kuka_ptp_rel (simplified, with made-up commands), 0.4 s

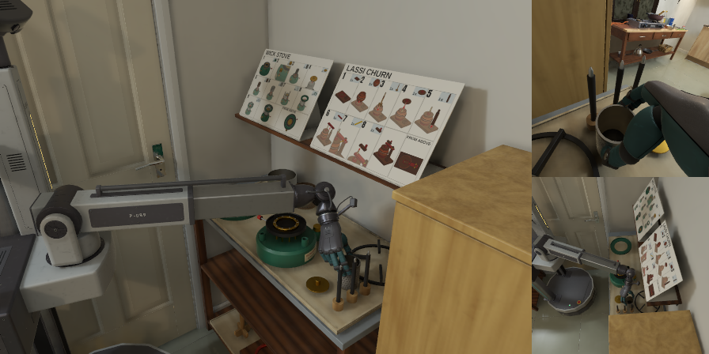R joints 9 87 282 -46 -87 133, 816 -269 84, 37 -31 -87, -64 -77 0, 64, tips 15 6 122, 24 85 123, 6 83 123, -9 31 78, -18 32 70. Torso joints 589. Base. Camera 290 -1097 845, 28 86 -43, 95 -33 -3

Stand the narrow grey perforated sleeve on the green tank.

GRIP(45.3)
SET_thumb({thumb_x 1.4, thumb_y 21.8, thumb_z -1.9})
SET_index({index_x -1.2, index_y -11.9, index_z 0.4})
SET_middle({middle_x 0.0, middle_y -4.9, middle_z -0.9})
SET_ring({ring_x 0.0, ring_y -0.8, ring_z -2.8})
SET_little({little_x 1.2, little_y -1.7, little_z -5.4})
